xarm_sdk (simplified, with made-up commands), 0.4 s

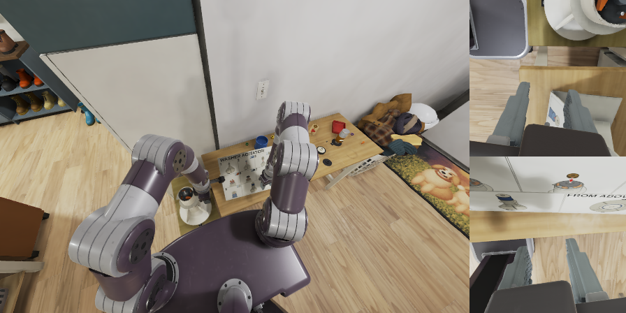R 295 -336 128, 1 1 -100, 10 -99 -1, 41. L 325 -3 191, 1 0 -100, 99 -17 1, 41. Base. Camera 9 -30 955, 53 -21 -82, -37 -93 0
right.set_servo_cartesian([294.8, -335.5, 127.8, -179.6, -0.3, 5.8])
right.set_gripper_position(367)
left.set_servo_cartesian([325.2, -3.4, 191.3, 179.4, -0.4, 80.1])
left.set_gripper_position(366)
base.move(0.0, 0.0, 0.0)

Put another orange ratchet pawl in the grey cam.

right.set_servo_cartesian([280.2, -404.1, 118.6, -180.3, -0.3, 9.6])
left.set_servo_cartesian([322.0, -7.2, 189.1, 179.5, 0.0, 80.1])
base.move(0.0, -0.2, 0.0)
